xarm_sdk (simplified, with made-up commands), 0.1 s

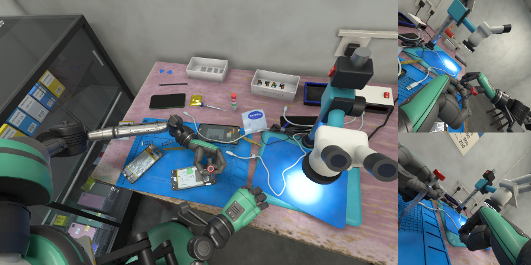R 494 46 50, 61 10 -79, 76 24 61, 0, tips 13 40 123, 21 48 125, 4 50 125, -12 51 122, -28 53 109. L 415 141 81, -37 -92 -15, -93 37 2, 0, tips 19 -38 106, 19 -54 107, 7 -45 63, -10 -43 56, -22 -41 51. Camera 362 -77 694, 13 52 -84, 88 -45 -15
right.set_servo_cartesian([494.3, 46.2, 49.8, 142.3, 4.0, 104.5])
right.set_gripper_position(0)
right.move_thumb(13.1, 39.6, 123.1)
right.move_index(21.1, 48.4, 124.9)
right.move_middle(4.2, 49.6, 125.0)
right.move_ring(-12.3, 51.0, 121.8)
right.move_little(-27.8, 52.8, 109.2)
left.set_servo_cartesian([415.5, 141.3, 80.9, 173.9, -81.5, -106.0])
left.set_gripper_position(0)
left.move_thumb(19.4, -37.8, 105.6)
left.move_index(19.4, -54.3, 107.1)
left.move_middle(6.8, -45.3, 62.8)
left.move_ring(-10.4, -42.9, 56.3)
left.move_little(-21.8, -41.3, 51.1)

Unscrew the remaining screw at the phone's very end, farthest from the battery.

right.set_servo_cartesian([494.6, 46.4, 49.5, 142.4, 4.0, 104.5])
right.set_gripper_position(2)
right.move_thumb(14.7, 42.4, 122.7)
right.move_index(22.1, 50.5, 125.0)
right.move_middle(4.3, 49.6, 124.6)
right.move_ring(-12.3, 50.9, 121.8)
right.move_little(-27.7, 53.4, 109.2)
left.set_servo_cartesian([417.0, 141.2, 78.6, 173.9, -81.9, -97.9])
left.move_thumb(20.9, -52.9, 97.4)
left.move_index(22.4, -39.5, 96.5)
left.move_middle(6.8, -44.9, 63.2)
left.move_ring(-10.6, -42.6, 56.3)
left.move_little(-21.2, -41.0, 51.7)
